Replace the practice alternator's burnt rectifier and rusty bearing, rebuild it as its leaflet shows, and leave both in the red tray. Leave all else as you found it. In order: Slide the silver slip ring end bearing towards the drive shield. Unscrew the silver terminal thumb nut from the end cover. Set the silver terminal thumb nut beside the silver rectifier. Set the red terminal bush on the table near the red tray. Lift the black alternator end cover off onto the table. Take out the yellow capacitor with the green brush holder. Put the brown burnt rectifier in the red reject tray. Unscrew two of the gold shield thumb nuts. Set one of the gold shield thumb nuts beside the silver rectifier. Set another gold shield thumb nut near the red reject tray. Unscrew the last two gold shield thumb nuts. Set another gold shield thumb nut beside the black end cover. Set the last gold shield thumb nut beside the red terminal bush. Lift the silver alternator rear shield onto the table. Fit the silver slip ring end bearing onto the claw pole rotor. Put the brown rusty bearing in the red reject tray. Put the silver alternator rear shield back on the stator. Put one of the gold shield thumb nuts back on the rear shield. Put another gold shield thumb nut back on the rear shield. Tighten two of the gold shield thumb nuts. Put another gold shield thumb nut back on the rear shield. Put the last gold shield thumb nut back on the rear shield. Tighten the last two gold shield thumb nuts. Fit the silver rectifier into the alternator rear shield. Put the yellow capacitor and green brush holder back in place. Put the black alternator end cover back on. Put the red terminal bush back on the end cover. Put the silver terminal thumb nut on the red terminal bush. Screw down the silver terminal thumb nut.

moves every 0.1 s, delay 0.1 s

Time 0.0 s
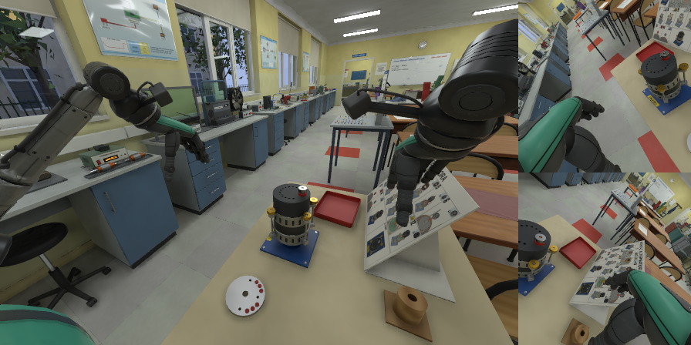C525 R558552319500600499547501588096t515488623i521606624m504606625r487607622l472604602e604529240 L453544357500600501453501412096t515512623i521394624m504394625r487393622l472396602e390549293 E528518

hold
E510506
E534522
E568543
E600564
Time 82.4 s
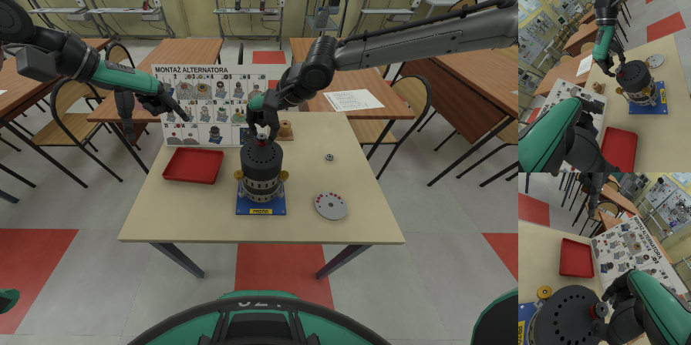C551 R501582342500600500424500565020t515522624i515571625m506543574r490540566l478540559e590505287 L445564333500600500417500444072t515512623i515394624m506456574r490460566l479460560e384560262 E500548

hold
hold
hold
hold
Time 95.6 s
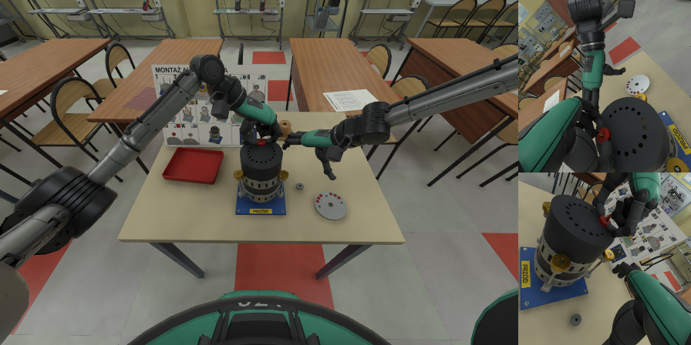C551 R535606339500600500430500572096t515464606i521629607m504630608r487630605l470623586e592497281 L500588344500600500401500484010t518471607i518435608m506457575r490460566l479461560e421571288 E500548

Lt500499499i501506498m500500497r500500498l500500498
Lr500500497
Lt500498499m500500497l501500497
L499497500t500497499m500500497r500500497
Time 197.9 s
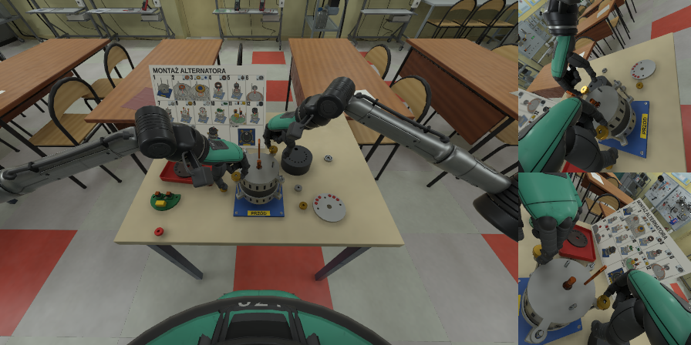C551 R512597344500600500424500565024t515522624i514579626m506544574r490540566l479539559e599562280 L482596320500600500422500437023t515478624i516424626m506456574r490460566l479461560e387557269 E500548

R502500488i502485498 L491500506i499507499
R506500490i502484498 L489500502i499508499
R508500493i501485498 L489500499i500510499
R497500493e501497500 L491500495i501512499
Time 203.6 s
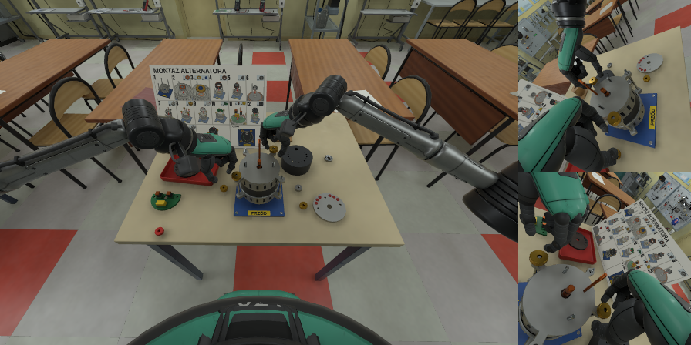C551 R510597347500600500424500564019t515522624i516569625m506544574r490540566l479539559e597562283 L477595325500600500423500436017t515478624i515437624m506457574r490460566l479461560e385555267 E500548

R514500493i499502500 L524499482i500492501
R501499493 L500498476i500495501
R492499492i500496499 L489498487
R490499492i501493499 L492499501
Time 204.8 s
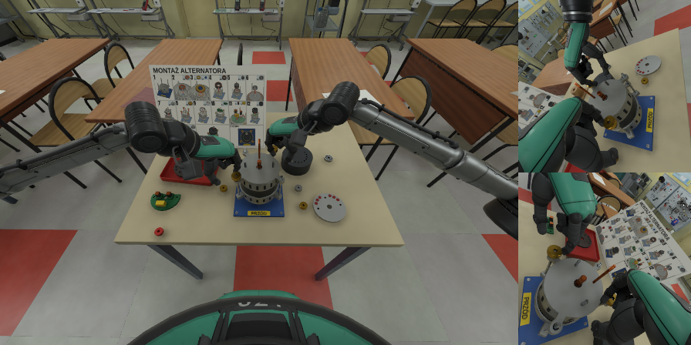C551 R513597339500600500424500564017t515522624i516564624m506544574r490540566l479539559e602562278 L477595322500600501423500436023t515478624i513423626m506456574r490460566l479461560e385556266 E500548

R487500516i499505501e485498514 L495500503i502513498
R499499535i499508501 L498500514i502511498
R513498524i499508501 L519500509i501503500e514505518
R522500503i499505501 L537500495i500495501e520509524
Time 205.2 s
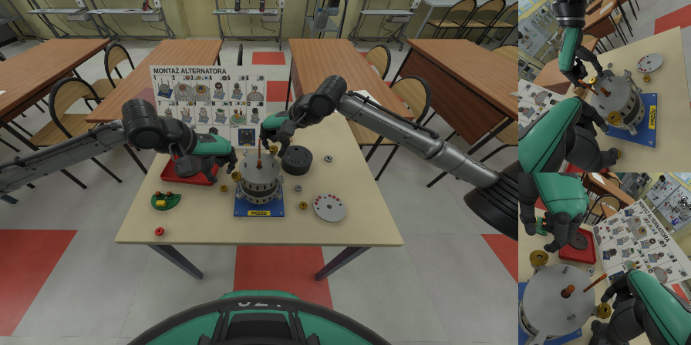C551 R510597347500600500424500564019t515522624i516568625m506544574r490540566l479539559e597561283 L476595325500600500423500436017t515478624i516437623m506457574r490460566l479461560e385555266 E500548

R515500493i500502500 L524499482i499492502
R501499493i500499500 L501499475i500494501
R492498493 L490498487
R491499492i501493499 L492500501i500499500
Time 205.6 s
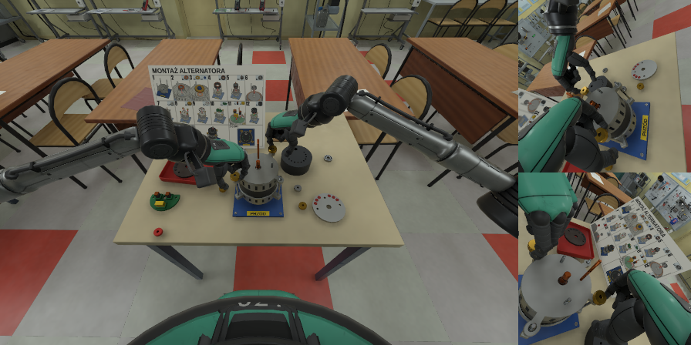C551 R513597345500600500424499565023t515522624i514577626m506544574r490540566l479539559e599561280 L482595318500600500423500436021t515478624i515427626m506456574r490460566l479461560e386557269 E500548

R492500491i502491499 L495500508
R496501490i502489499 L494500509i499504499
R499501489i502488499 L492500508i499506499
R502500488i502486499 L491500505i499508499
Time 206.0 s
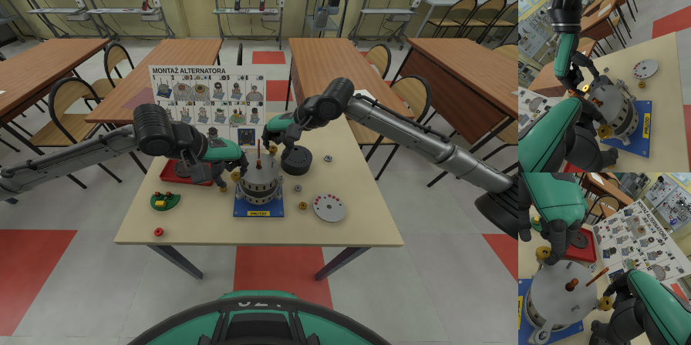C551 R511597342499600500424499565024t515522624i514579626m506544574r490540566l479539559e599561280 L481595321500600500423500436024t515478624i516423626m506456574r490460566l479461560e386556268 E500548

R506500490i502484498 L490500502i499510499
R508500493i501485498 L489500499i500511499
R497500493i500489498 L491500494i501513499
R485500495i499496499 L493500493i502513498
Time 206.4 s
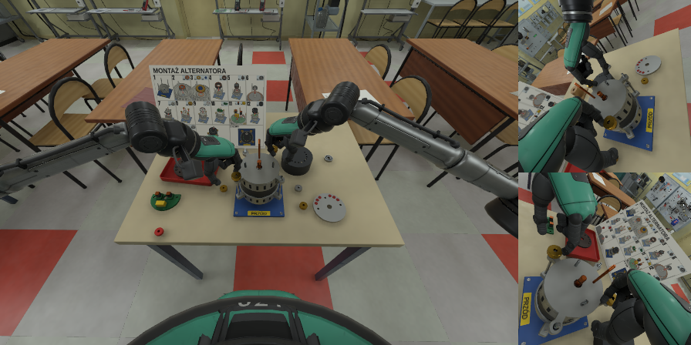C551 R513597339500600500424500564017t515522624i517564624m506544574r490540566l479539559e602561278 L477595322500600501423500436023t515478624i513423626m506457574r490460566l479461560e385555267 E500548

R487499512i499505501 L494500504i502514498
R498498529i499509501 L498500513i502512498
R502499524 L516500508i501502500
R502500510i499505500 L531500497i500495501
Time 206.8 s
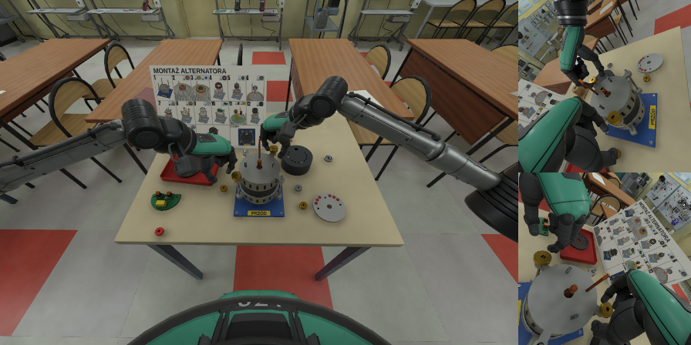C551 R509597346500600500424500564019t515522624i516569625m506544574r490540566l479539559e598562283 L476595325500600500423500436017t515478624i516436624m506457574r490460566l479461560e385555266 E500548

L525499494i499493501
L512499494i500494501
hold
Li500499500
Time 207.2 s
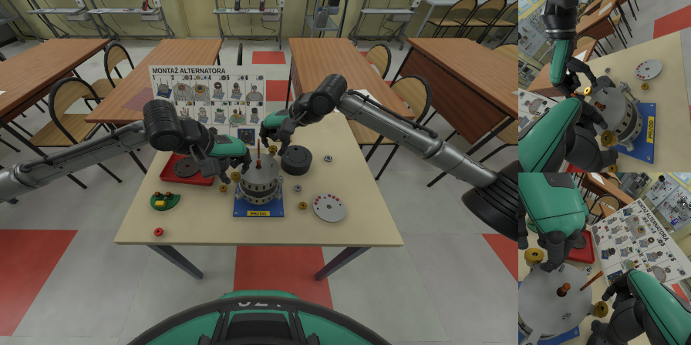C551 R509597346500600500424500564021t515522624i515572625m506544574r490540566l479539559e596562283 L484595323500600500423500436020t515478624i515429625m506456574r490460566l479461560e389558272 E500548

hold
hold
R508500504 L503500492
R515499506500501500500 L503499485
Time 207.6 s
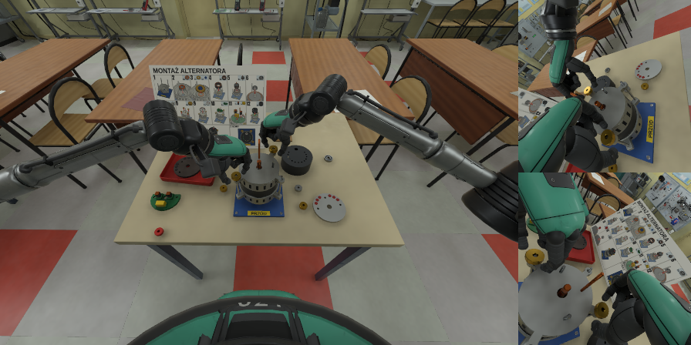C551 R510597346500600500423500564021t515522624i515572625m506544574r490540566l479539559e596562283 L484595323500600500423500436020t515478624i515429625m506456574r490460566l479461560e389558272 E500548

R515499499 L497499486
R510500491 L491499491
R502500491 L491500499
R495500494i501497500 L495500506
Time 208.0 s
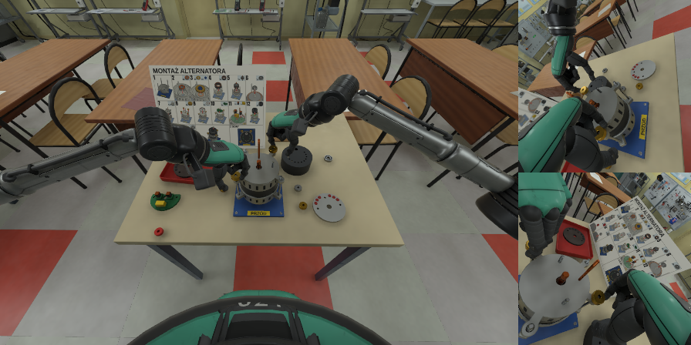C551 R515596346500600501424499565023t515522624i514576625m506544574r490540566l479539559e600561280 L483595318500600500423500436022t515478624i515426625m506456574r490460566l479461560e387557269 E500548

R492500494i501494500 L495500509
R491500493i502492500 L493500509i499504500
R492501491i502490500 L491500507i499505500
R493501489i503488499 L490500505i499507499
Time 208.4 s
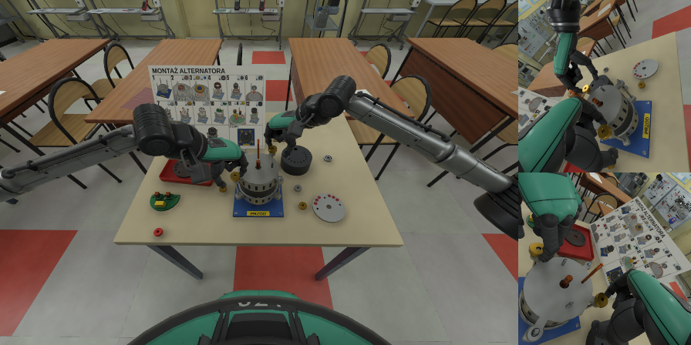C551 R512596344500600500425499566024t515522624i513578626m506544574r490540566l479539559e599561280 L481595321500600500423500436023t515478624i515423626m506456574r490460566l479461560e386557268 E500548

R497500487i503487499 L489500502i499510499
R502500487i502485498 L489500499i500511498
R507500490i501485498 L491500494i501512498
R509500493i500486497 L494500493i502512498
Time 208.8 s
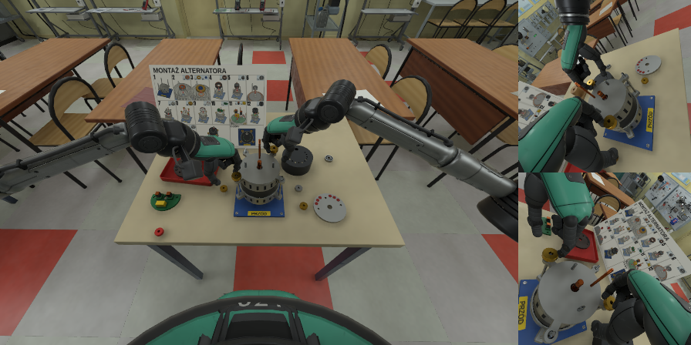C551 R512597340500600500424500565021t515522624i516573626m506544574r490540566l479539559e601562279 L477595322500600500423500436023t515478624i514425626m506457574r490460566l479461560e385556266 E500548

R498500493 L496499504i502511499
R485500496i499499499e491500508 L500499515
R486500517i499507501e485498515 L519500510i500500501
R498500537i499509502 L535500495i500494501e520509524
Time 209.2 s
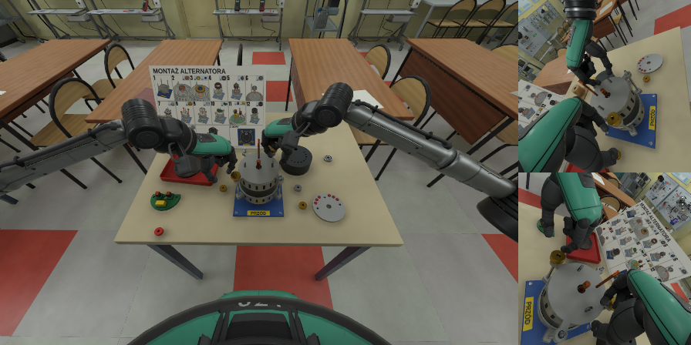C551 R509597339500600500424500565016t515522624i516563623m506544574r490540566l479539559e600562280 L476595325500600500423500436017t515478624i516436624m506457574r490460566l479461560e384555266 E500548

R514500524 L522500483i500493501
R523498501i499504501 L500499477i500496500
R513498490 L491498486
R498498492i500499500 L494498499
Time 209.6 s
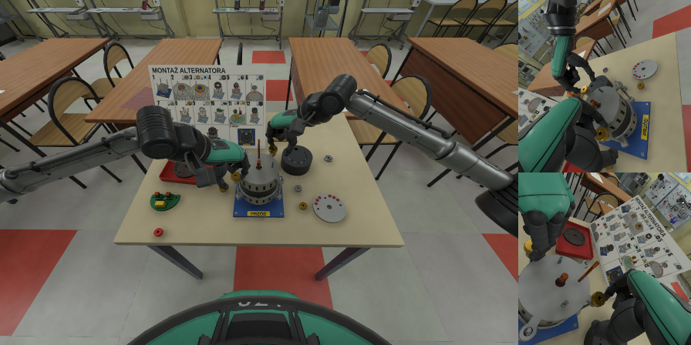C551 R514597346500600500424500565022t515522624i515575626m506544574r490540566l479539559e599560281 L482595318500600500423500436022t515478624i515425626m506456574r490460566l479461560e387557269 E500548

R492500494 L495500508i500504499
R491500493i502492499 L494500510i500506499
R492500491i503490499 L491500508i499506499
R494500489i503489499 L490499504i499508499
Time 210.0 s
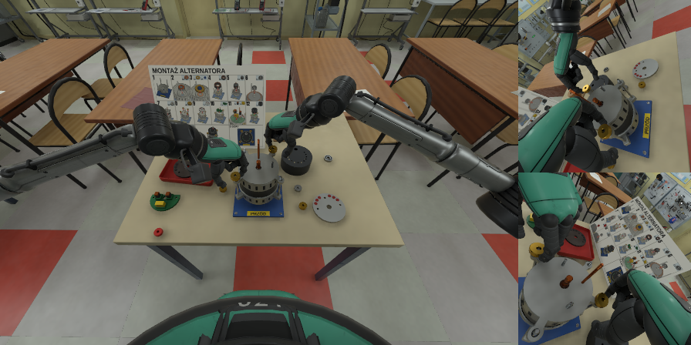C551 R512596344500600500425500566024t515522624i513578626m506544574r490540566l479539559e600561280 L481595321500600500423500436023t515478624i516424626m506456574r490460566l479461560e386556268 E500548

R497500487i503487498 L489499501i500510499
R501500486i502486498 L489500498i500511499
R506500489i501485497 L491500494i501513499
R509500493i500487498 L494500493
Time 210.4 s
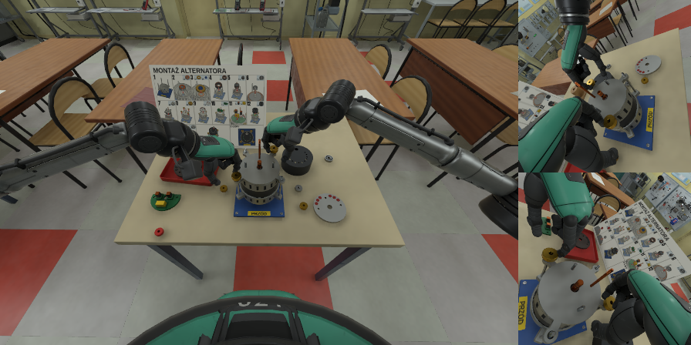C551 R512597340500600500424500565021t515522624i516573625m506544574r490540566l479539559e601561279 L477595322500600500423500436023t515478624i514425626m506457574r490460566l479461560e385555266 E500548

R498499493 L496500504i502511498
R485500495 L501500515
R487500513i499505501 L519499510i501500500
R498500531i499508502 L535499495i500494501
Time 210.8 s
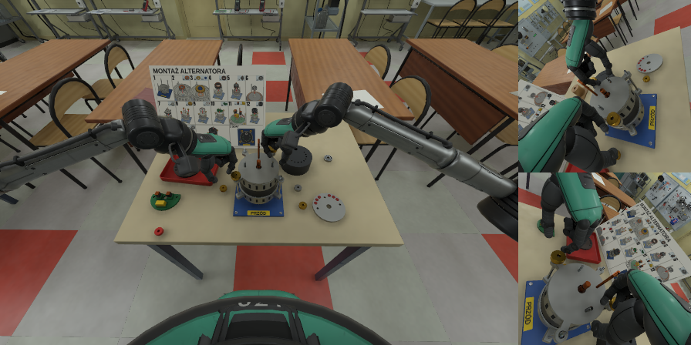C551 R509597338500600500424500565016t515522624i516563624m506544574r490540566l479539559e600562280 L476595325500600500423500436017t515478624i516436624m506457574r490460566l479461560e384555267 E500548

R503499525 L522499483i499493501
R503499509i499505501 L500499477i500496501
L491499487
Ri500501500 L494500500i500501500
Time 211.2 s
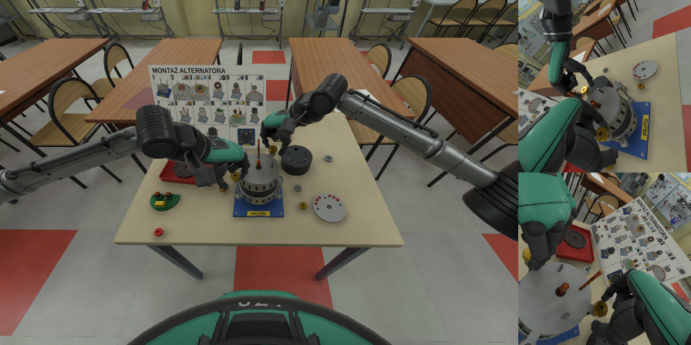C551 R510597346500600500424500565020t515522624i515571626m506544574r490540566l479539559e596561283 L482595318500600500423500436022t515478624i515426626m506456574r490460566l479461560e387557269 E500548

L495501507i500504499
L494500509i500506499
L492500509i499507499
L490500507
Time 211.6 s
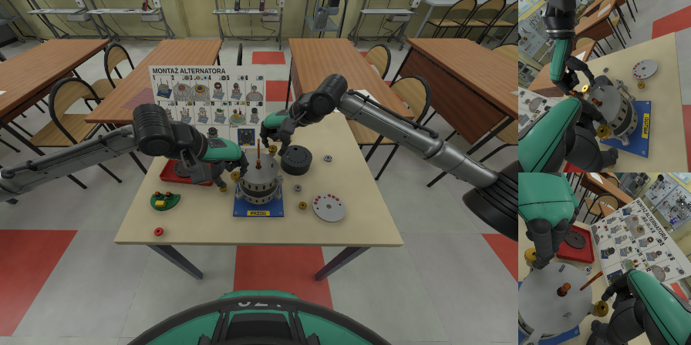C551 R509597346500600500424500565021t515522624i515572626m506544574r490540566l479539559e596561283 L481595321500600500423500437024t515478624i516423626m506456574r490460566l479461560e386557269 E500548

L488500503i499510498
L487500500i500512498
L489500495i501513498
L492500493i502513498
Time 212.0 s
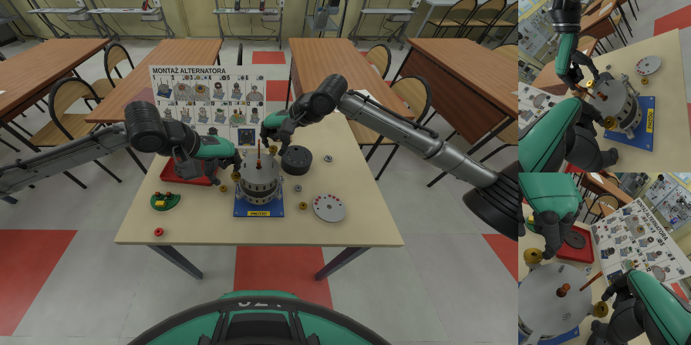C551 R510597346500600500424500565021t515522624i515572626m506544574r490540566l479539559e596561283 L477595322500600501423500436023t515478624i514424625m506456574r490460566l479461560e385555266 E500548

L495500503i502512498
L499500515i501508499
L516500510i500500501
L531500497i500494502e517507521
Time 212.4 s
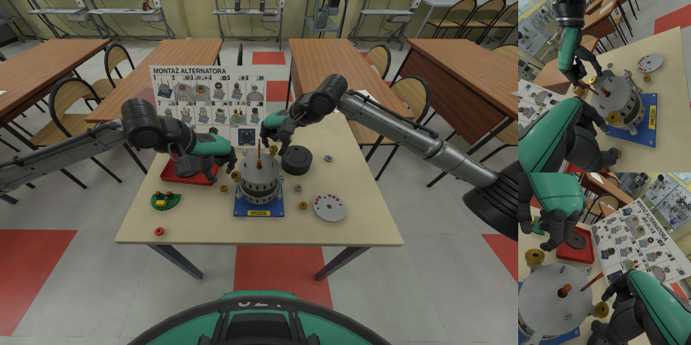C551 R510597347500600500424500565021t515522624i515572626m506544574r490540566l479539559e596561283 L476595325500600500423500436017t515478624i516437624m506457574r490460566l479461560e384555266 E500548

L524499493i500493501
L510499495i500495500
Li500497500
hold
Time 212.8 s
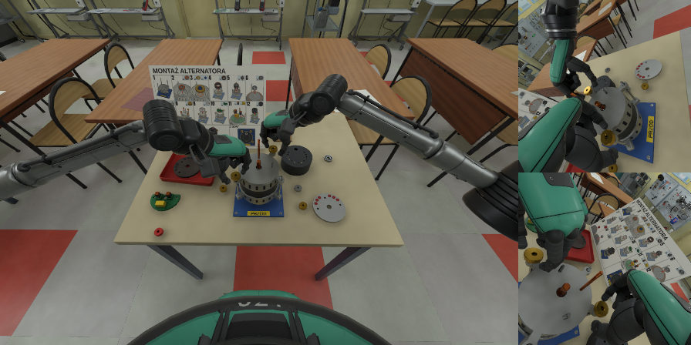C551 R510597347500600500424500565021t515522624i515572626m506544574r490540566l479539559e596561283 L484595323500600500423500436020t515478624i515429625m506456574r490460566l479461560e389557272 E500548

L500500500
hold
Rt500505500i500494500 Lt500495500i500504500
hold
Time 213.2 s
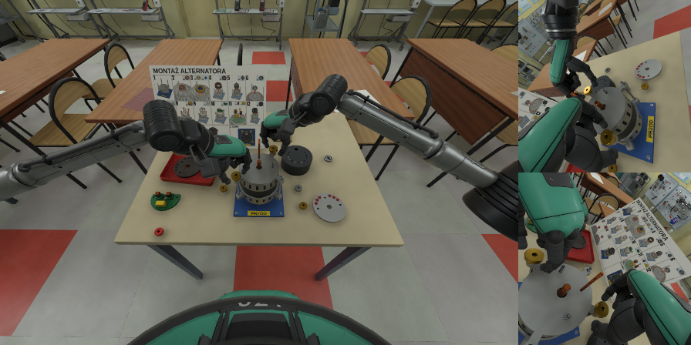C551 R510597346500600500424500565020t515522624i515571626m506544574r490540566l479539559e596561283 L484595323500600500423500436021t515478624i516428625m506456574r490460566l479461560e389557272 E500548

Rt500505500i500494500 Li500504500
Rt500504500i500494500 Lt500496500i500504500
Rt500504500i500496500 Li499504500
Rt500504500i500499499 Lt500497500i500504500
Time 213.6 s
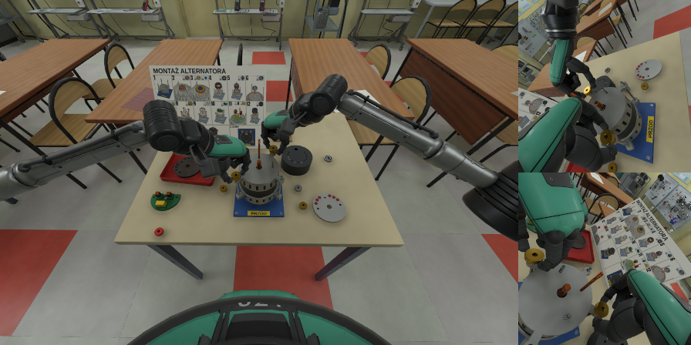C551 R510597347500600500424500565011t515528624i515565626m506544574r490540566l479539559e597561283 L484595323500600500423500436012t515472624i516433625m506456574r490460566l479461560e389557272 E500548

Rt500504500 Lt500496500i500505500
Rt500503499i501492498 Li499500500
Rt501509497i502485496m500500497r500500497l500500498 Lt500497499i500504499l500500499
Rt501514495i503479494 Lt501491497i502510497m500500497r500500497l500500498
Rt501515495m500500497r500500497l501500497 Lt501485495i503517494l500500497
Rm500500497r500500497l501500497 Lt501485495i503517494m500500497r500500497
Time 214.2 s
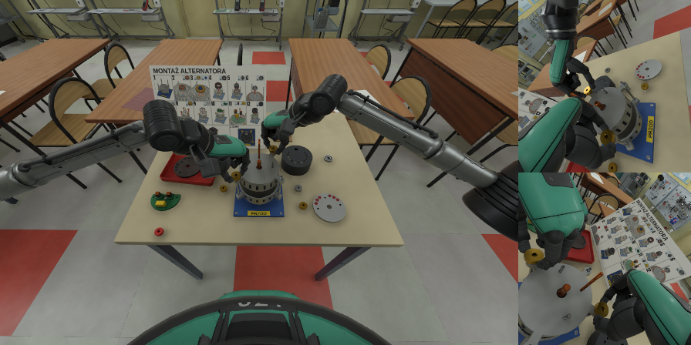C551 R510597347500600500424500565008t516530624i516563625m506544572r490540564l479539558e597561283 L484595323500600500423500436009t516470624i515435625m506456574r490460566l479461559e389557272 E500548

Rt501516495m500500497r500500497 Lt501485495m500500497r500500497l501500497
R500499500m500500497r500500497l500500498 L501498499m500500497r500500497
R500499500500497500500m500500497r500500497l500500498 L501498500500498500500m500500497r500500497l501499498
R500498500500492500500 L501498500500493500500m500500497r500500497l500500498
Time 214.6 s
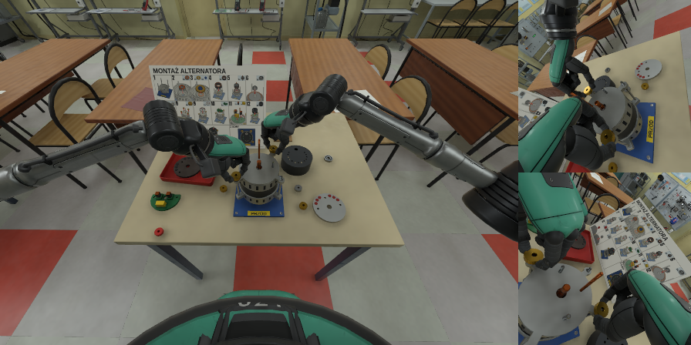C551 R509597347500600500424500565008t515530624i516563626m506544569r491540561l479539555e596561283 L484595323500600500423500436008t516469624i516436625m506456570r490460562l479460556e389557272 E500548

R500498500500489500500m500500497r500501497l500501498 L500497500500489500500
R500498500500487500500 L500497500500487500500t502484495m500500497r500499497l500500498
R500497499500486500500m500500497l500501498 L500496499500487500500
R500496499500487500500m500501498r499501499l500501499 L500495500500488500500m500500497l500499498
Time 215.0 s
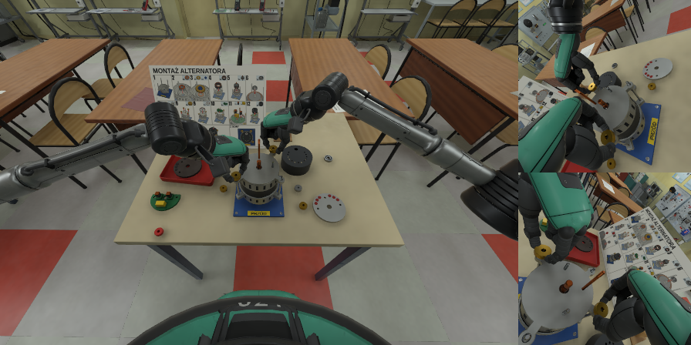C551 R509597347500600500415500553008t516530624i516563626m506544565r491541558l479540553e596561284 L484595323500600500433500426008t515469624i516437625m507456566r490460559l479460553e390558272 E500548

R500495499500491500500 L501495500500491500500
Lm500499498r500499499l500499499
Rm500500499r500501499l500501499 L500495499501499500500
L500496499
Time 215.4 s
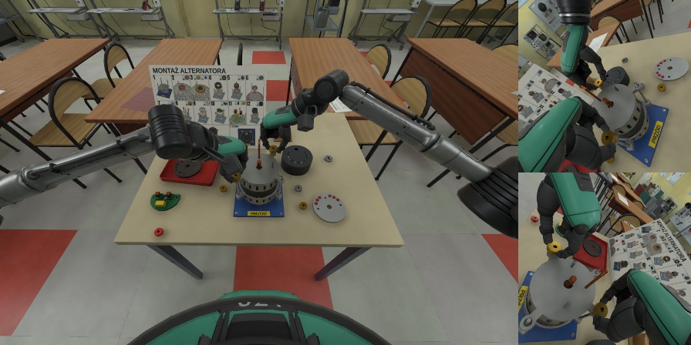C551 R509596346500600500409500541009t516530624i516563626m506545563r490541557l479541552e595561284 L484595323500600499443499418008t515470624i516437625m507456563r490459557l478459552e391559273 E500548

Lt503483495r499499499l500499499
Rt500508498i501491498 Lt501491498i500508498r500499500
Rt501500500i500499500m500500501r500500501l500499501 Lt499500500i500500501r500501500l500501500
Rt500499500i500501500 Lt500501500i500499500r500501501l500501501
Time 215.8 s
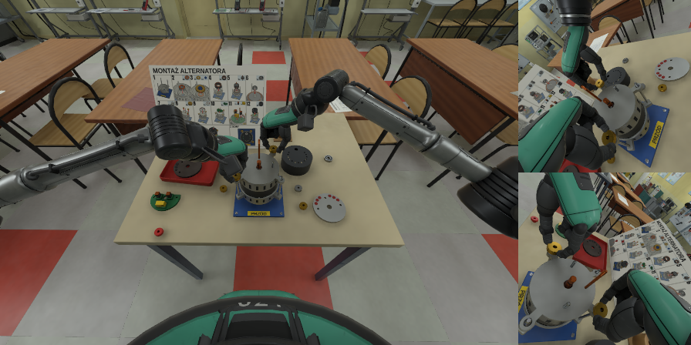C551 R509596346500600500409500541009t516530624i516563626m506545562r490542556l478542551e595561284 L484594323500600500443500418009t515471624i516437625m507455563r490458556l478458551e391559273 E500548

Rt500499500i500502500 Lt500501500i501498500
Rt500498500 Lt500502499i500498499
Rt500497500i500502500 Lt500503500i500497500
Rt500493500i500507499m500500502r500498502l501499502 Lt500506500i499495500m500501504r500500502l501500501
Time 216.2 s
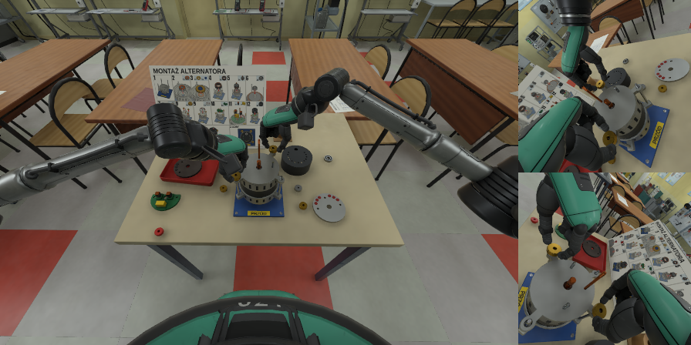C551 R509595347500600500409500541012t516527624i516565626m506545563r490542557l478541552e595561285 L484594324500600500443500418013t515472624i516435625m507455563r490459557l478459552e391559273 E500548

Rt499495500i499506499m500500504r500497503l501499504 Lm500501506l501500503
Rm500500506r500499506l500499503 Li499497500m500500506r500501506l501501503
Rm500500506r500500505l501498503 Lm500500506r500501504l501503504
Rm500500505l500499504 Li500499500m500500505l501502503
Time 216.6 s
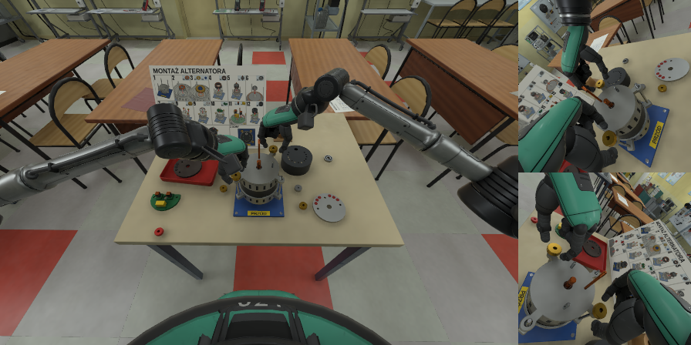C551 R509595347500600500409500541021t515522624i515571625m506545568r490540561l478540555e595561285 L484594324500600500443500418020t515478624i515430625m507456569r490460561l478460555e391559273 E500548

Rm500500502r500500502 Lm500501504r500500502l501501503
Rm500500502r500500502l500501503 Lm500500502r500500502l500500502
Rm500500502 Lm500500501r500500502
Rr500500502 Lr500500502l500500501
Ll500500501
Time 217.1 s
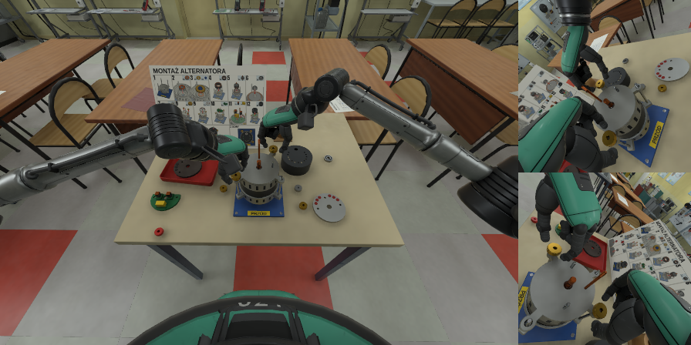C551 R509595347500600500409500541021t515522624i515572625m506544573r490540565l479539559e595561285 L484594323500600500443500418020t515478624i515429625m507457573r490460565l479462558e391559273 E500548

Rm500499501 Ll500499501
hold
hold
L500499499m500500501
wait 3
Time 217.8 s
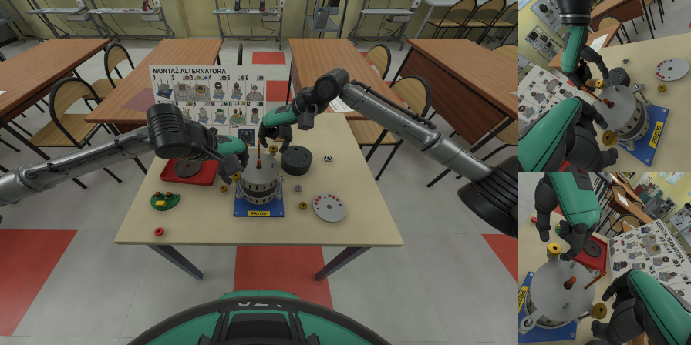C551 R509595347500600500409500541021t515522624i515572625m507543574r490540566l479539560e595561285 L484594323500600500443500418020t515478624i515429625m507457574r490460566l478461559e391559273 E500548

R500500500500507500500
R500500500500515500500 L500500500500501500500
R500500500500518500500 L500499499500508500500
R501500500500517500500 L500499499500515500500
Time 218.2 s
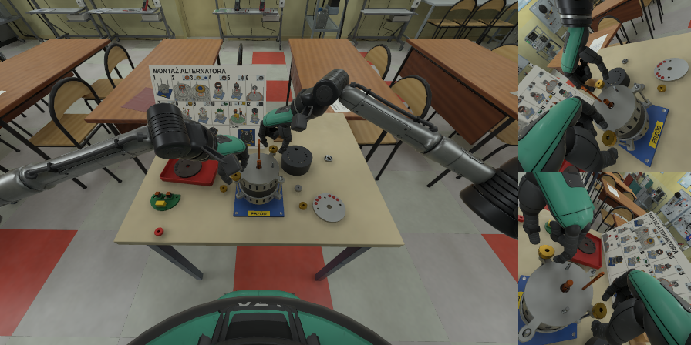C551 R509595347500600500416500554021t515522624i515572625m507543574r490540566l479539560e595561284 L484594323500600500442500419020t515478624i515429625m507457574r490460566l478461559e391559273 E500548

R507502503500511500500 L500499500500518500500
R514504505 L501500499500517500500
R515503500e511496493 L503503493500510500500
R511501492 L504505486
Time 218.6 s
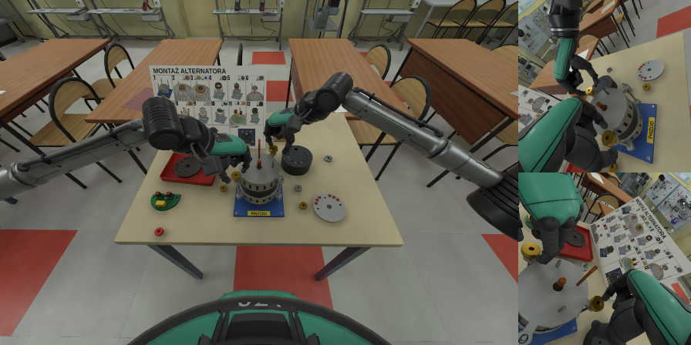C551 R513597348500600499424500565021t515522624i515572625m507543574r490540566l479539560e598561282 L484594323500600500424500435020t515478624i515429625m507457574r490460566l478461559e390557272 E500548

R502499491 L498503485
R494499493 L491500491
R491499494i501496500 L491499499
R491500492i502495500 L495500505
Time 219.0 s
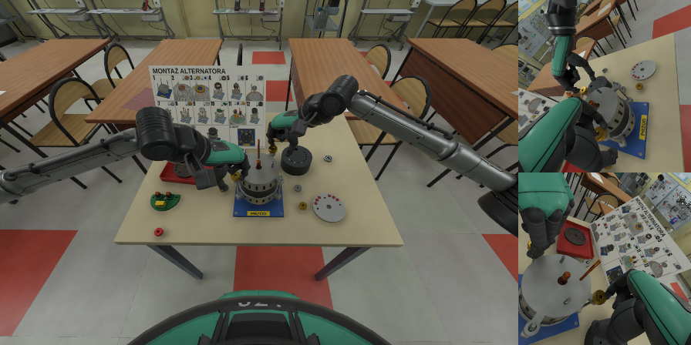C551 R514597346500600500424500565023t515522624i513576626m507543574r490540566l479539560e600560280 L483595318500600500423500436021t515478624i516428625m507457574r490460566l478461559e387557269 E500548

R493500490i502492500 L495500508500500500500i499501500
R494500489i503490499 L494500508
R497500489i503487499 L492500507i498503500
R501501489500500499500i502485498 L490500506i498506499
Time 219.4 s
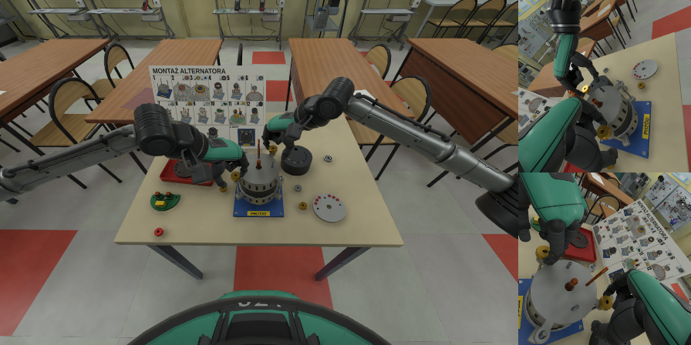C551 R511596342500600500424500565024t515522624i515579626m507543574r490540566l479539560e599561281 L482595321500600500423500437023t515478624i515424626m507457574r490460566l478461559e387557269 E500548

R507500491i501486498 L489500503i499508499
R509500494i500490498 L489501500i500511499
R497500494i499496499 L491501495i501513499
R483500496i499502500 L492500494i502514498
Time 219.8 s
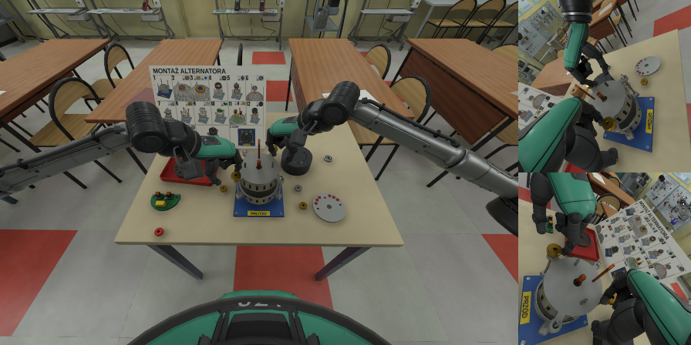C551 R513597339500600500424500565017t515522624i517564624m507543574r490540566l479539560e602561278 L478595322500600500423500436024t515478624i513421626m507457574r490460566l478461559e385555267 E500548

R486499516i499507501 L493500503i502515498
R498498535i499507501 L498501513i502516498
R513499523 L519500508i501509498
R522499502i499503501 L537499495i500497501e520509524
